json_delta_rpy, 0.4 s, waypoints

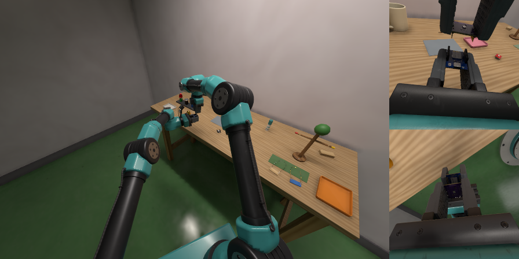R 754 -329 185, 0 0 -100, -100 1 0, 25. L 754 -322 122, 0 -100 1, -100 0 0, 25. Camera 49 -31 660, 71 -28 -65, -37 -93 0

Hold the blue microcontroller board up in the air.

{"right": {"position": {"x": -30.0, "y": -89.4, "z": -31.5}, "rotation": {"roll": 0.2, "pitch": 0.0, "yaw": 26.9}, "grip": 0.00}, "left": {"position": {"x": 0.0, "y": 0.2, "z": 0.3}, "rotation": {"roll": 0.1, "pitch": 0.0, "yaw": 0.0}, "grip": 0.00}}
